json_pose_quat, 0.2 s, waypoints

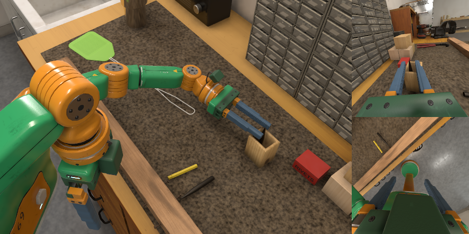R 278 15 300, 0 0 -100, 0 -100 0, 80. L 546 336 101, 85 -50 -14, -51 -86 -2, 26. Camera 432 -201 790, -11 61 -78, 99 17 -1
{"right": {"position": [0.278, 0.015, 0.300], "rotation": [0.000, 1.000, 0.001, -0.001], "gripper": 0.080}, "left": {"position": [0.546, 0.336, 0.101], "rotation": [0.166, 0.726, -0.204, 0.636], "gripper": 0.026}}

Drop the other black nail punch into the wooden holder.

{"right": {"rotation": [0.000, 1.000, 0.000, 0.000]}, "left": {"rotation": [0.167, 0.726, -0.202, 0.635]}}
